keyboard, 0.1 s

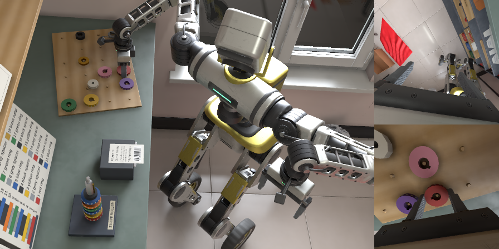R -134 1300 1284, 0 100 0, -12 0 99, 55. L 346 1038 578, 0 100 0, -72 0 69, 110. Base. Camera 1323, 7 78 62, 100 -9 0

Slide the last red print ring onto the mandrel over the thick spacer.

R> r6 x10
